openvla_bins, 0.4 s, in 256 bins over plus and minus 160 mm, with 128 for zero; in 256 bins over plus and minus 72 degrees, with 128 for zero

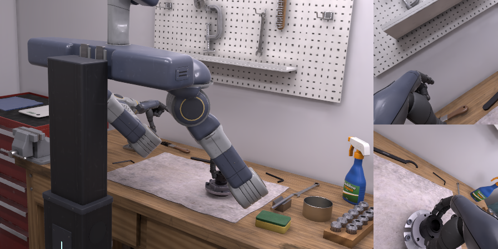R 123 171 1701, -5 96 27, 82 -11 56, 48, tips 15 15 124, 24 78 125, 6 78 125, -10 40 66, -21 39 59. L -103 -16 2045, 49 69 53, -58 71 -40, 69, tips 15 10 123, 15 -104 124, 6 -43 75, -10 -41 67, -21 -39 59. Base. Camera 677, 4 -97 -26

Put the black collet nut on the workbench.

127 128 128 130 90 118 74 130 150 122 127 118 126 127 118 125 128 128 126 128 128 126 127 128 128 128 128 128 183 128 128 128 128 128 128 128 128 128 128 128 128 128 128 128 128 128 128
